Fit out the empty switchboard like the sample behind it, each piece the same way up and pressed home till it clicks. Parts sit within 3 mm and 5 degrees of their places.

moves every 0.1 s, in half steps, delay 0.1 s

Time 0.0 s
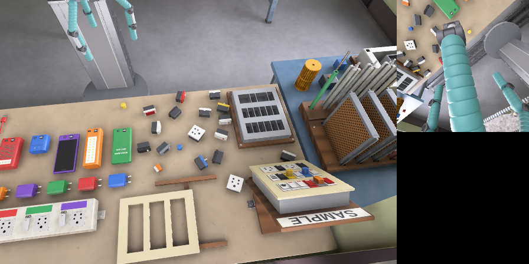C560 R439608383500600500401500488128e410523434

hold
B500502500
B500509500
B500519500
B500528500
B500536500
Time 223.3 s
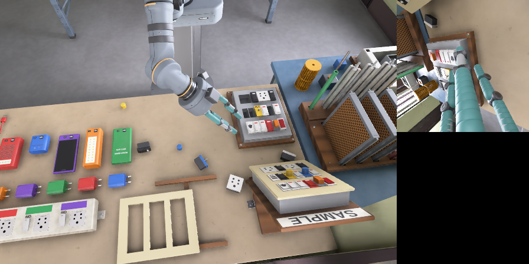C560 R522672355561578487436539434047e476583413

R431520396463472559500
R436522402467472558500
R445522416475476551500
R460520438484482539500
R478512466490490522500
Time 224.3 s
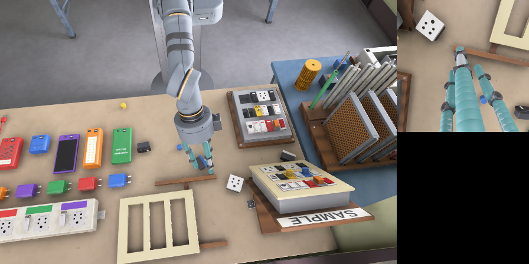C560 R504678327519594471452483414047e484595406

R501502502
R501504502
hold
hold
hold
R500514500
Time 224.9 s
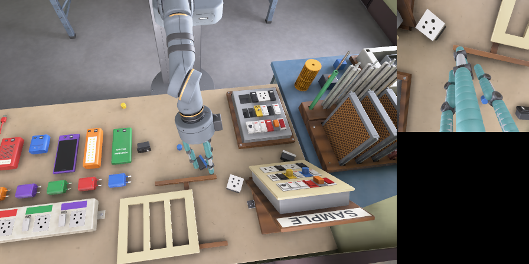C560 R504678327519594471452483414047e484595406

R498528501
R498536501
R498534500
R500524500
R500512500500500500477
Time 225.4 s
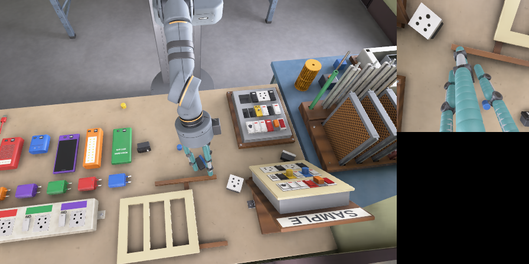C560 R503686327519594471452483414047e484598404

R500506500
hold
hold
hold
hold
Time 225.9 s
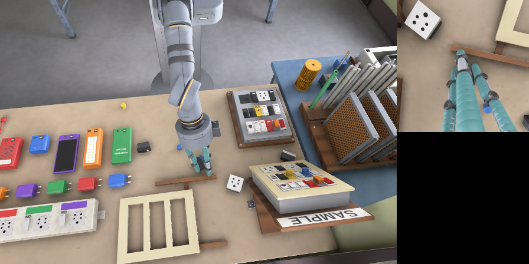C560 R503687327519594471452483414034e484598404

hold
hold
hold
hold
R500498500
R498498500
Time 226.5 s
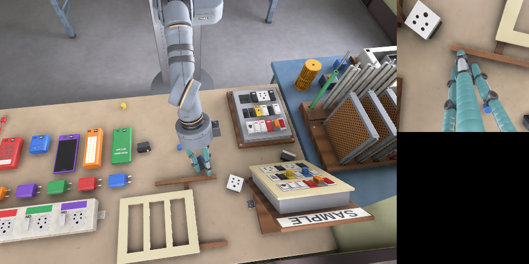C560 R503687327519594471452483414033e484598404

hold
hold
hold
R500480500
R503462505
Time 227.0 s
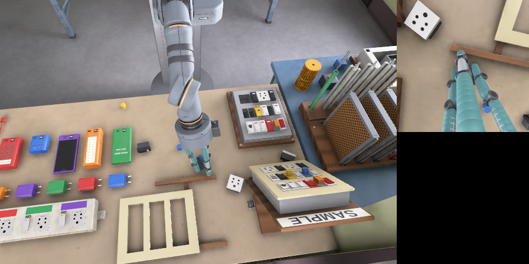C560 R503686327519594471452483414033e484597405

R511466521500498500500
R524484543500494500500
R536500564500490500500
R540508580502490500500
R536512573502490499500
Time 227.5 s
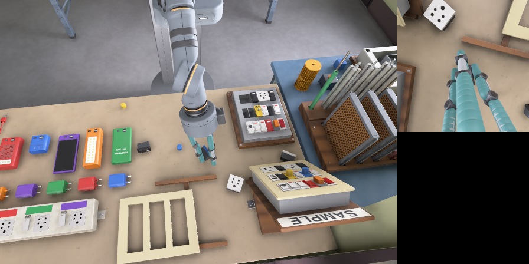C560 R509681338520594471457482412033e487585413

R526516554502492499500
R512520528
R504520509
R502514500
R500510500
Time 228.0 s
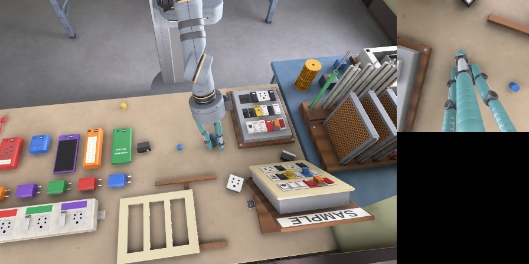C560 R514686348522594473460483410033e488583415

hold
hold
hold
R500498500500500500512
hold
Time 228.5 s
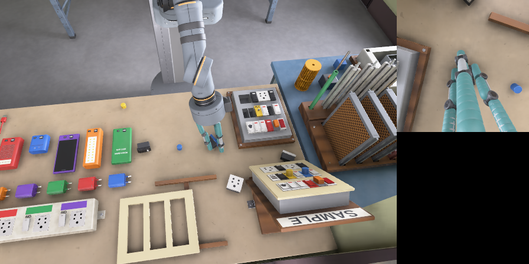C560 R514686348522594473460483410033e488583415

R500498500
hold
hold
hold
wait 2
R500478500
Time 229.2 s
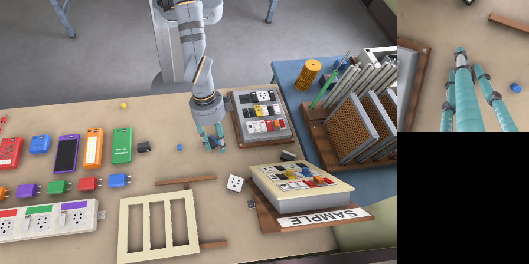C560 R514686348522594473460483410045e488583415

R500456500502502500522
R502462509509514506500
R506482518517532513500
R512492528524550520500
R508494533526562527500
